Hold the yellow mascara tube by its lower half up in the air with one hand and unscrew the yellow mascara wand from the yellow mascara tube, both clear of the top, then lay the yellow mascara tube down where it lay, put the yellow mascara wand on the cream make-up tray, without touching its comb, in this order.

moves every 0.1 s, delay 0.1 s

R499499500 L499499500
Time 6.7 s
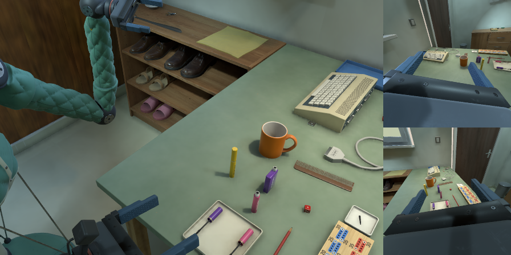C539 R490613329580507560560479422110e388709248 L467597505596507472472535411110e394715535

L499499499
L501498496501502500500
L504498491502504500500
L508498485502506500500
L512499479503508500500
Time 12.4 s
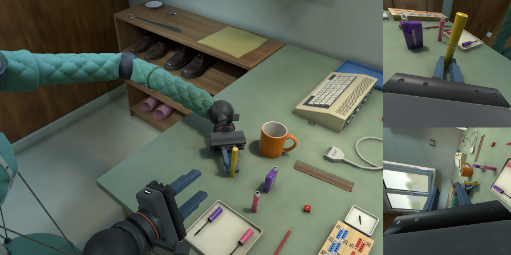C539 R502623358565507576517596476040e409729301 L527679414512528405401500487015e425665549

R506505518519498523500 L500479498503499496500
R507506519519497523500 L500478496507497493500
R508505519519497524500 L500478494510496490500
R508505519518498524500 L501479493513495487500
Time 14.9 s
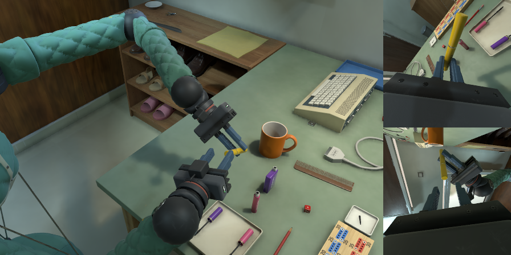C539 R514632387546507589414528542040e415729351 L530650405568553449434575490015e437620546

hold
R501501502500500500492
R504503505
R508507509
R511511513
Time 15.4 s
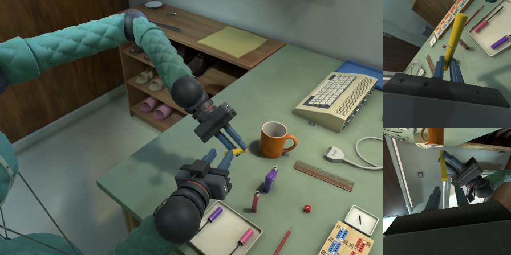C539 R515634389546507589414528542032e415729352 L530650405568553449434575490015e437620546

R512514516
R512513515501499500500
R510510512
R506506507500500500468
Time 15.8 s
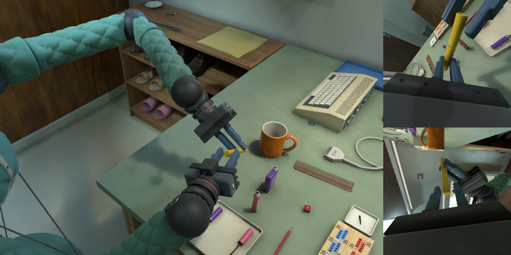C539 R521640395545506589413527541032e413730355 L530650405568553449434575490015e437620546

R502502503
R500499500
hold
hold
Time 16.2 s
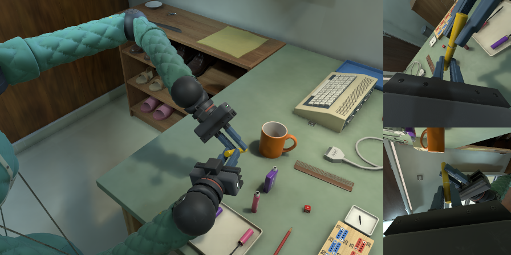C539 R522641397545507589413527542015e413730355 L530650405568553449434575490015e437620546

hold
R499498499500499499500
R499498499497497495500
R499498499492492489500 L499499499500501500500
R498499499484483479500e524486466 L499499498500501501500
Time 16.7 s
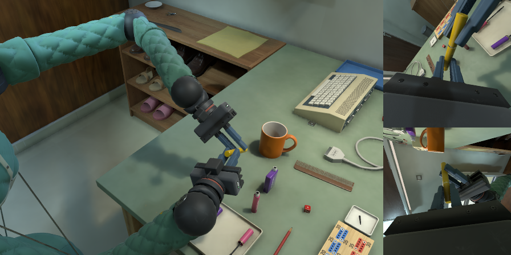C539 R522641397542507590413533538015e415729351 L530650405568553449434575490015e437620546

R498499499477476469500
R498499499474472464500e539468449
R498499499473471464500
R497498499473471463500e538459458
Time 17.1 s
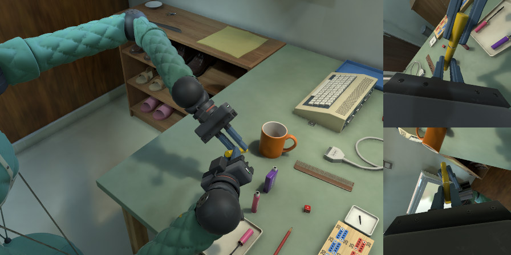C539 R522642397512530595439577483015e431716331 L530650405568553449434574490015e438620546

R498498499474472464500 L497498500
R498499498474471463500e531457468
R499499497473471463500
R499499497474472464500
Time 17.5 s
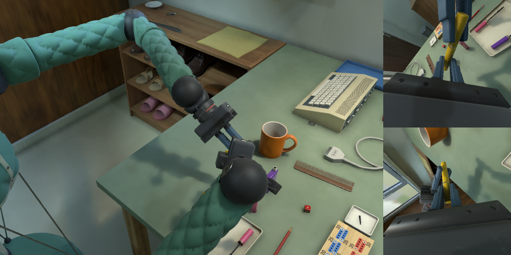C539 R521642397500562578500578438015e444699316 L530650405567553449434574490015e437620546

R500498497473471463500e521460474
R500498497473471463500 L498498499e502498498
R500497498475473465500
R500497498480478471500e508463465
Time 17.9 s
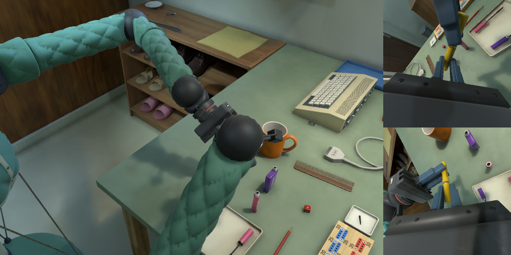C539 R522642396510584553556539427015e451682304 L530650405567553448434574490015e437619547

R500498498487485481512e505464463
R500498498494492490500
R499498499498497496500
hold
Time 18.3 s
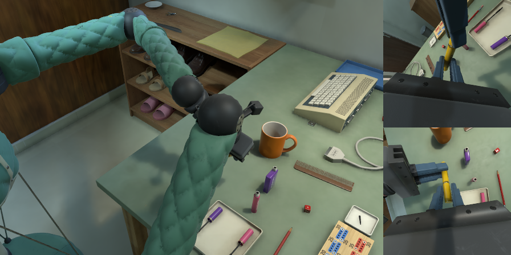C539 R522642396522588541576511436027e453672294 L530650405567553448434574490015e437619547

hold
hold
hold
R499498499506506506500e499494491
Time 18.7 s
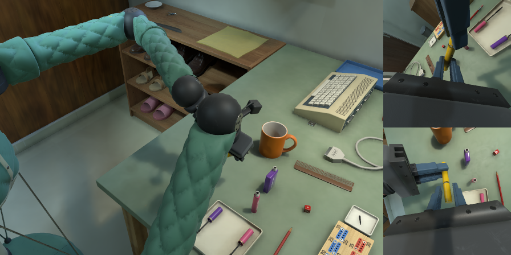C539 R522642396522588541576511436027e453672294 L530650405567553448433574490015e437619547

R499498499512512514500e497498490
R498497498520520524500
R497497500526526532500 L499499499
R498498500528530536500
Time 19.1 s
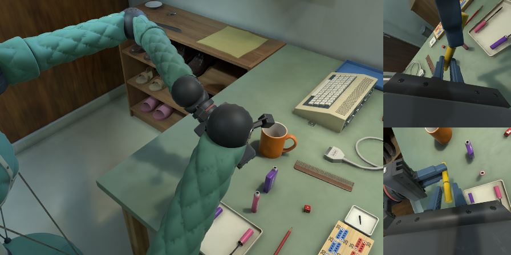C539 R521642396508580559547549427027e450677293 L530650405567553448433574490015e437619547

R498497499528530536500
R498497499527528533500
R498497499525527531500e477549525
R499498499525528533500e474552531
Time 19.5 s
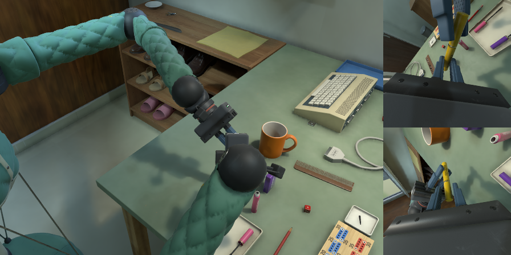C539 R521641396505554584482583447027e441696299 L530650405567553448434574490015e437619547

R499498500526529535500
R499497498527530536500e467546526
R498497498527530536500
R498498499527531537500e466542534
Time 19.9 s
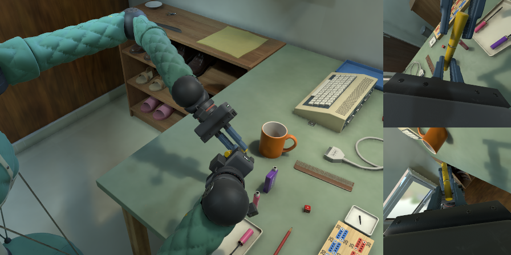C539 R521640395523526594427569499027e428716310 L530650405567553448434574490015e437619546

R499498499527530537500
R499497499526530536500e471533547
R498497498526529536500
R498498498523525531500e479519559
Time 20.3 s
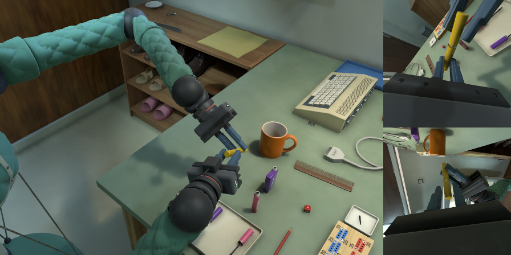C539 R521640395556512582417505556027e415730329 L530650405567553448433574490015e437619546

R499498499516518523473e485510567
R499498500510511514500e491503556
hold
R499499499500501501500
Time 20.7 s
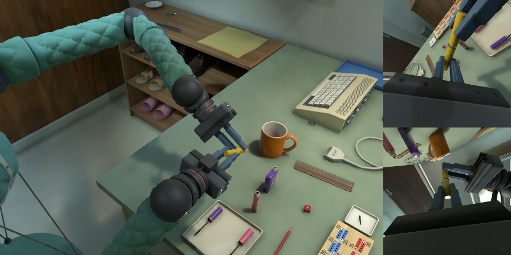C539 R521640395565513575426484566015e410733349 L530650405567553448434574491015e438619546

hold
R499498499496496495500 L499498499
R499498500490490487500 L499498499501501501500
R499498499482482477500 L499499499503503503500
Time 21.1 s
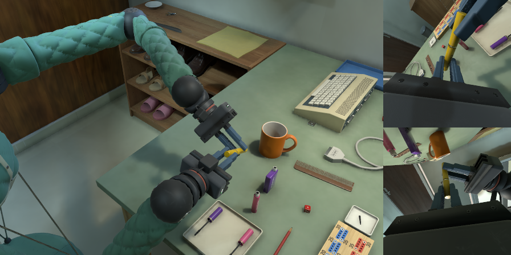C539 R521640395561513579421495561015e411732343 L530650405566554448433574491015e438619546

R498499499476475469500e523483442 L498499498504504505500
R498499498473471464500 L498498499504505506500
R498498499471470462500e533467447 L498497500504505505500
R498498499471470462500 L497497501504505505500
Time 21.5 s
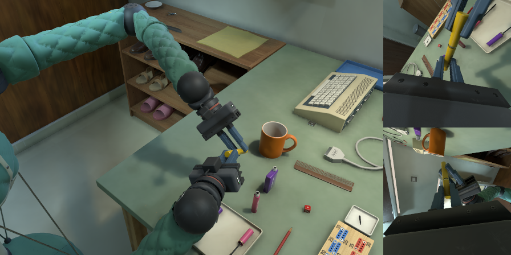C539 R521640395534520592418554518015e423723320 L530650405559562448427569500015e439613545

R499498499470470461500 L497497501504505506500
R499498498471471462500e534455468 L498497500504505506500
R499498497471470461500 L497497499504505506500
R499498498472470461500 L497498500504505506500e506492491
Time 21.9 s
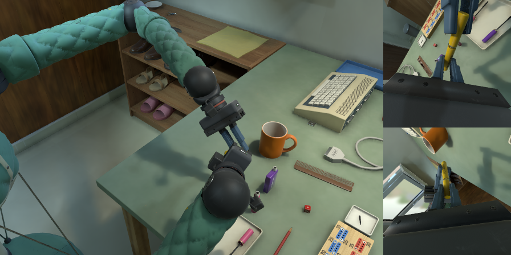C539 R520640395511547587465584459015e437703304 L530650405550570449422562509015e440609543

R500498498472470461500 L497498500504505506500
R500498498472471461500 L497498500504505506500
R500497498472471460500e518460483 L497498499505505506500
R500497498471470459500 L498498499505505506500
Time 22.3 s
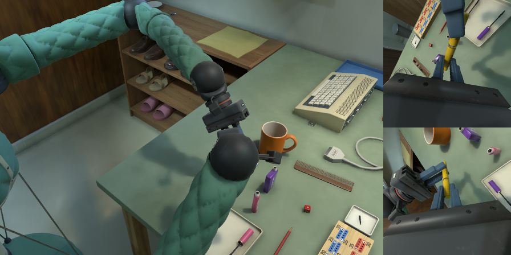C539 R520640394513577562544552427015e447684295 L530650405539578450418554519015e441606540

R500497499472470461500 L498499499505505506500
R500498499472469461500 L498499499505505506500
R499497499472469461500 L498499499505504506500
R499498498472469462500e499479478 L498499498504504506500
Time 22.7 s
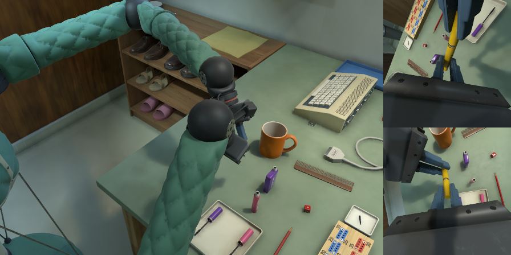C539 R520640394535584541582493444015e451669285 L529650405530583453415546527015e443604537

R499498499472469462500 L498499498504504506500
R499498499473469463500 L498500499505504506500
R499498500472469463500 L498499499505504505500
R498498500472470463500 L498499499504504505500
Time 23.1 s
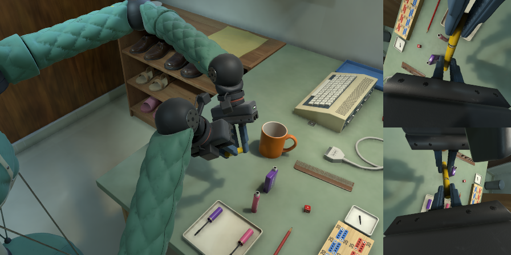C539 R521640394565570530574432499015e448660273 L529650405519588457414536536015e446603533

R498498500472469463500 L499499499504504505500
R498499499471469463500 L499499499504504506500
R498499499471469463500 L499498499504504506500
R498499500471468462500 L499498499504504505500
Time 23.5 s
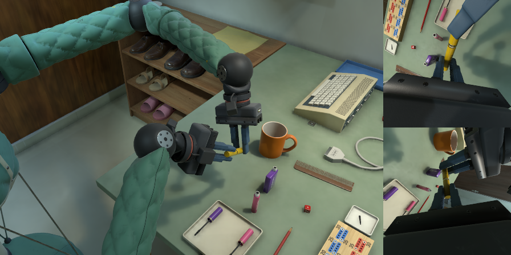C539 R521640394582537543506419558015e440655258 L529650405507592462414525544015e449602528

R498499500471469463500 L499498500504504505500
R498499500471470463500 L498498500504505506500
R498499500471470463500 L499497501504505506500
R498500500475474469500 L499497501503504505500
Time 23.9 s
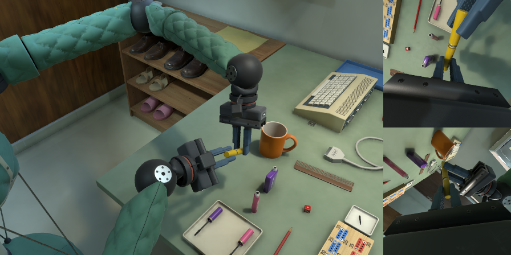C539 R520639394575517564447457573015e430647244 L529651405499595468415516550015e452601523

R498500500482482478500e494481489 L499496501502503504500
R498499499489489488500e496496495
R497498497496495496500 L499497502
R495496496
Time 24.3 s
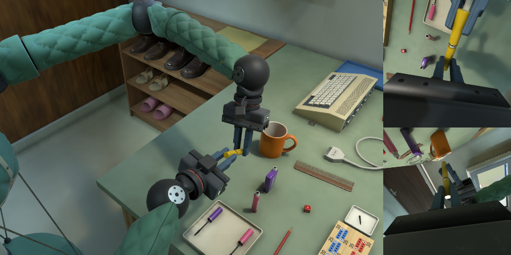C539 R520639393565513575427484566015e427643240 L529651404494595470416512553015e453601521

R495495495e498503499
R496495496 L500497502
hold
hold
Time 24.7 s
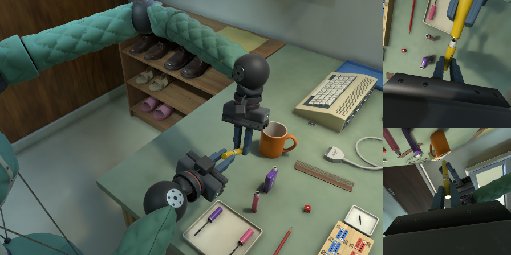C539 R519638391565513575427483566015e426643239 L529650405494595469416512553015e453601521

hold
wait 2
L499498502
R499498503 L499498503
L499498503
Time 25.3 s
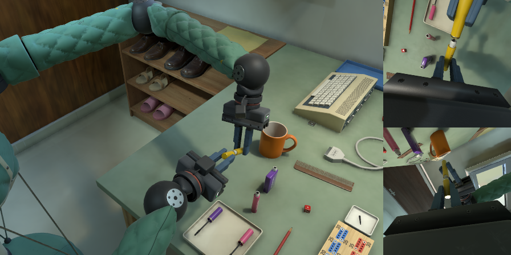C539 R519638392565513575427483566015e426644239 L529650405494595469416512553015e453601522

hold
R499499501
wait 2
R497496499
R495492497
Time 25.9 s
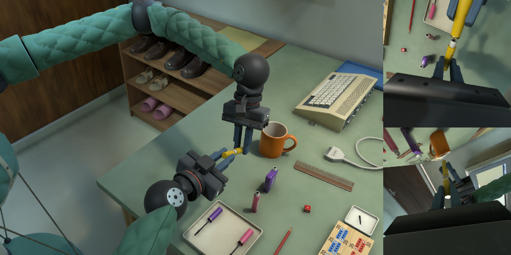C539 R518637391565513575427483566015e426643239 L529650405494595469416512553015e453601522

R494491495
R494492494
R494494496
R495495497
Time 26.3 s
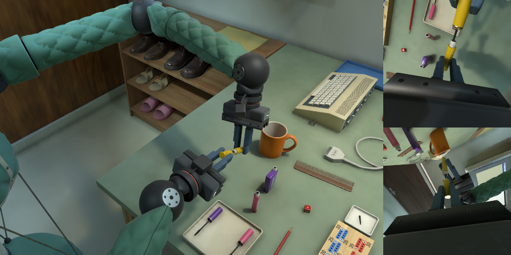C539 R516635389565513575427483566015e424641236 L529650405494595469416512553015e453601522

hold
hold
hold
R497496498
R495494495
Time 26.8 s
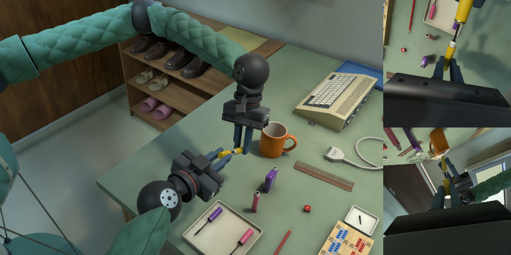C539 R516634388565513575427483566015e423640235 L529650405494595469416512553015e453601522

R491490490
R487486486
R485484482501501502500
R485486480503501504500
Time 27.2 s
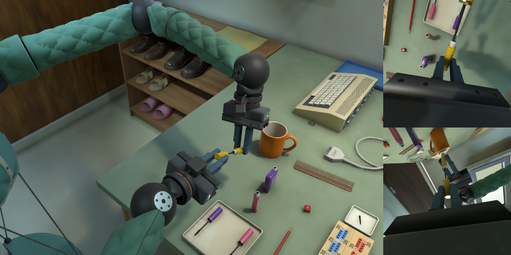C539 R512630383565513575427483566015e418636230 L529650405494595469416512553015e453601522

R488493482507502510500 L498501502497498501500
R491501486511503516500 L498505502493496502500e500513504
R496510490516506522500 L498510504489494504500
R499516493520507526500 L497513505485491506500
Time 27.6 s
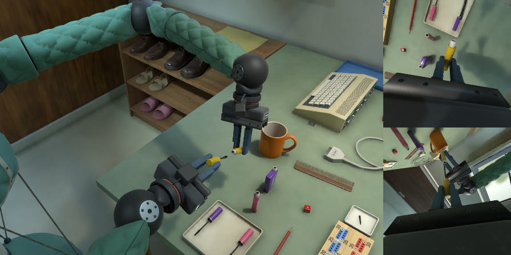C539 R508629375566516574435461566015e411638226 L528652406494593463414514549015e451605526

R500518494521508527500 L497514506482490506500
R500519493521509528500e496525502 L497515506481489506500
R499519493522510528500e496525503 L496515506480489507500
R499519493522510528500e496526504 L497516506480489507500
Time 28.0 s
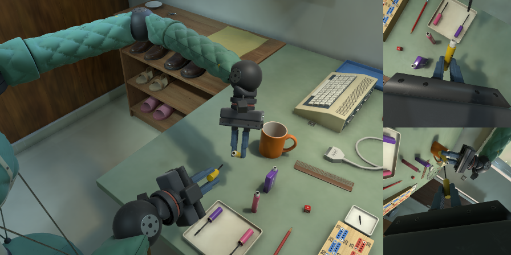C539 R509637372567521571468422554015e408648226 L527659408493580440406516531015e445619536

R500520493523510527500e496529506 L497516507480489507500
R500519493522511526500e496527506 L498514507480489507500
R500519493522511526500 L498515507480489507500
R500519493522512527500 L498515507480489507500
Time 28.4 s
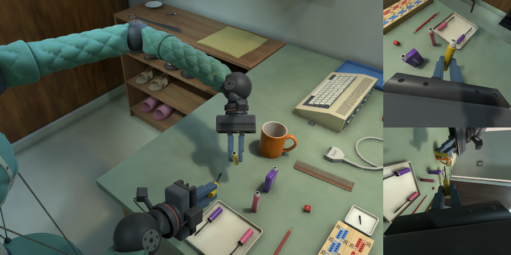C539 R509646368568526568511404526015e405659227 L527666410498558419401512511015e437636546

R500520493522512527500 L498515507481489507500
R500519493522513526500 L499514507482489506500
R500520492523514526500 L499515506484491505500
R500519492523514525500e494526508 L498514504488494504500
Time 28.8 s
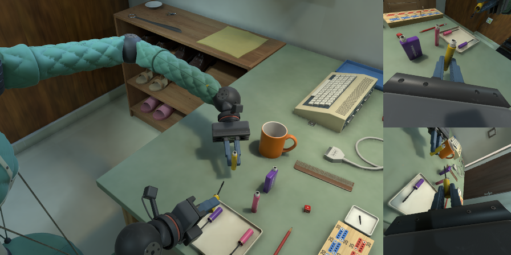C539 R509656365569532565554417484015e402671229 L526673414509533406400502492015e428652551

R500520492523514525500 L499514502493496502500e494522498
R500518492522514524500 L499511501
R500519492522515525500 L499507500499500500500
R500520492523516525500 L499505500500500500521
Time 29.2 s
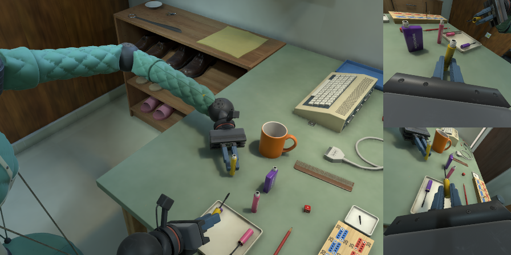C539 R510664362569537563571448452015e397681232 L526678414512527404401500488015e426658551

R500518493521516522500 L499501500500500500500
R499516494519514520500
R499512495515511516500
R500508497510508511500
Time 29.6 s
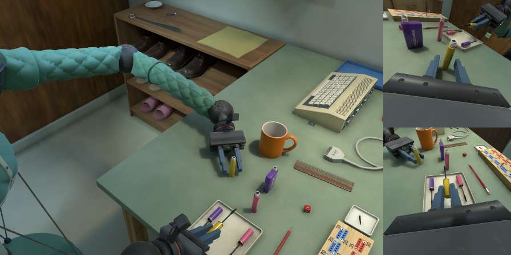C539 R510672359569541559568490427015e393692237 L526680414511526404401500488036e425658551

R500503498505505505500
R499500499502502502500
L499498503
L498496508
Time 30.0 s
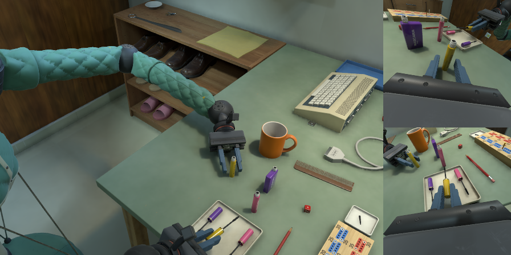C539 R510674358570542558564500423015e393694238 L526679415511526404401500488036e425658551

L497493516
L496490524
L496482531
L496473536500500500540
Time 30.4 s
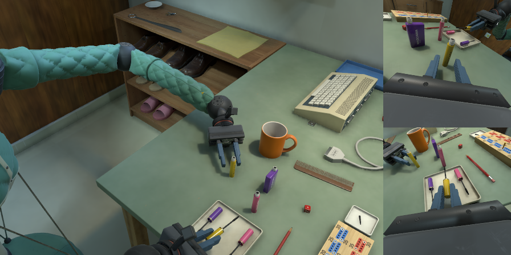C539 R510674358570542558564500423015e393694238 L525677422511526404401500488036e420656557

L495463538500500500540e487482517
L495459537500500500540
L496460533500500500540
L496468526500501500540
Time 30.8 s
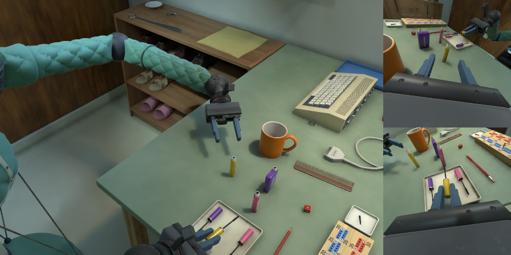C539 R510674358570542558564500423015e393694238 L523662438512527404401500488076e413648565

L498479516500501500534
L499489508
L499495502
hold
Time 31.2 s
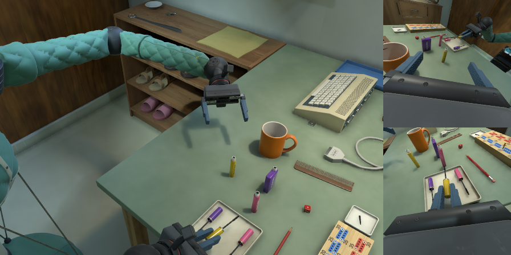C539 R510674358569543558564500423015e393694238 L523655444511527404401499488110e411646567

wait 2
L499498499
R499499498 L499498498
R499499498
R499499498 L499498498
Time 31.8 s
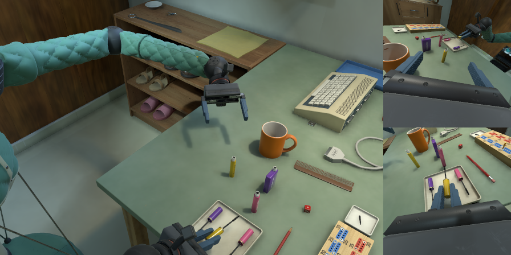C539 R510674358570543558564500423015e393694238 L523655444511526404401499488110e411646567

hold
hold
hold
R500501500
R501504501
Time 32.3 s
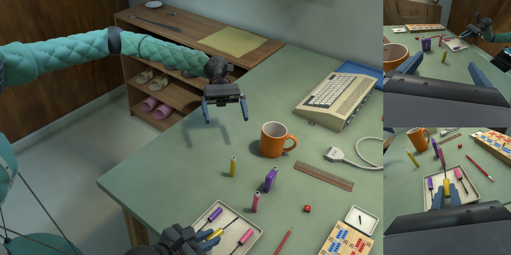C539 R510674357570543558564500423015e393694238 L523654444511527404401499488110e412646567

R502509501
R503513501
R504514502e501505504
R504513502
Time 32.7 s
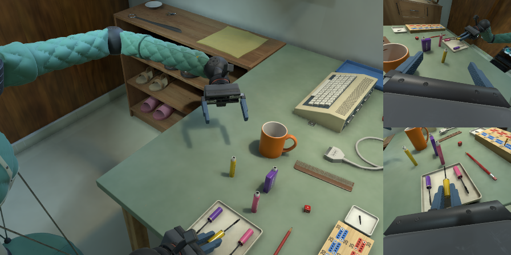C539 R512680358569542558564500423015e392696239 L523654444511527404401499488110e411646567

R502509501
R501505500500500500514
R500501500
hold
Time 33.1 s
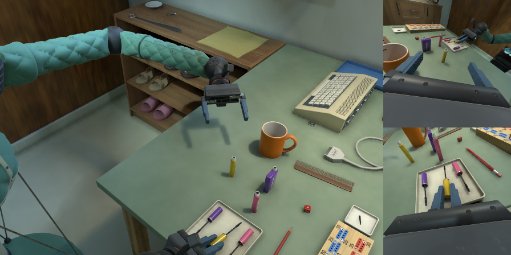C539 R513683359569542558564500423026e392697240 L523654444511527404401499488110e411646567

hold
R499498499
R498496498
R497491498
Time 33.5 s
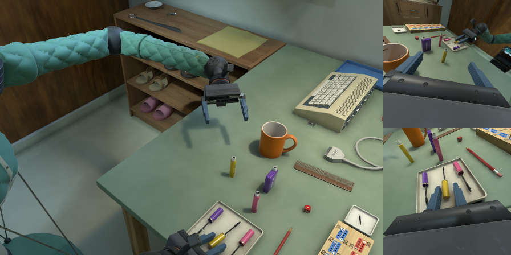C539 R513682359569542558564500423029e392697239 L523654444511526404401499488110e411646567

R494483496
R491474492
R484465487
R479458483500500500540
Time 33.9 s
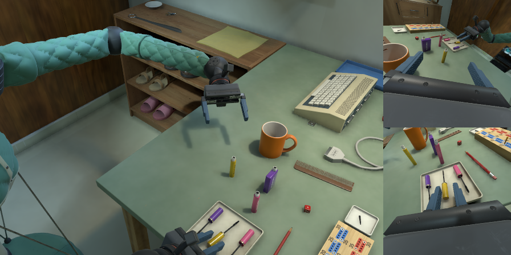C539 R510675356570542558564500423029e391692236 L523654444511526404401499488110e411646567

R475456480500500500540e492472478
R474458480500500500540e490471477
R479467484500499500540
R486476488500499500540
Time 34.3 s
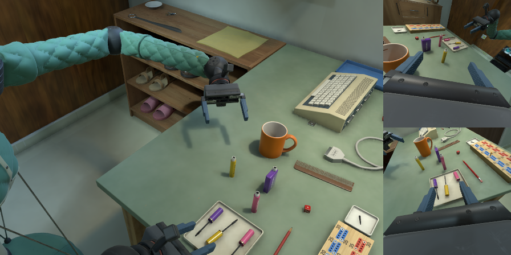C539 R500657348570543558564500423069e387680226 L523654444511527404401500488110e411646567

R492487494500500500540
R497494498500500500539
L499499500
hold
